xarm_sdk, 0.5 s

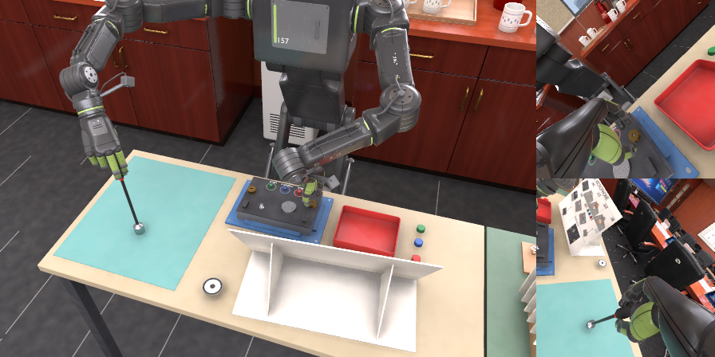R 621 -303 1037, 0 1 -100, 71 71 0, 22, tips 14 28 124, 24 63 125, 6 67 125, -10 43 56, -22 41 51. L 430 134 882, 0 0 -100, 98 -18 0, 30, tips 15 -24 124, 24 -70 125, 6 -70 125, -10 -40 66, -22 -39 59. Base. Camera 1281 319 1789, -68 -24 -69, -32 95 -2
right.set_servo_cartesian([621.5, -303.0, 1037.0, 179.8, -0.5, 135.0])
right.set_gripper_position(194)
right.move_thumb(14.4, 28.0, 124.2)
right.move_index(23.5, 63.1, 125.3)
right.move_middle(5.9, 66.6, 125.0)
right.move_ring(-10.4, 43.1, 55.7)
right.move_little(-21.9, 41.5, 50.7)
left.set_servo_cartesian([430.1, 134.3, 881.9, 180.0, 0.0, 79.9])
left.set_gripper_position(270)
left.move_thumb(14.8, -24.2, 124.3)
left.move_index(24.0, -69.7, 125.0)
left.move_middle(5.9, -69.7, 125.4)
left.move_ring(-9.5, -40.1, 66.1)
left.move_little(-21.6, -39.1, 59.4)
base.move(0.0, 0.0, 0.0)

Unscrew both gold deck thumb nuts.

right.set_servo_cartesian([621.5, -302.8, 1036.9, 179.9, -0.5, 135.1])
right.set_gripper_position(390)
right.move_thumb(15.2, 17.4, 124.3)
right.move_index(23.6, 76.5, 125.4)
right.move_middle(5.9, 76.3, 125.0)
right.move_ring(-10.3, 41.2, 64.2)
right.move_little(-21.0, 39.4, 56.8)
left.set_servo_cartesian([430.1, 134.5, 881.9, 180.0, 0.1, 80.0])
left.move_thumb(15.5, -24.5, 124.0)
left.move_index(24.0, -68.9, 125.0)
left.move_middle(5.9, -69.6, 124.6)
left.move_ring(-9.5, -40.1, 66.2)
left.move_little(-21.6, -38.9, 59.4)
base.move(0.1, -0.2, 0.0)
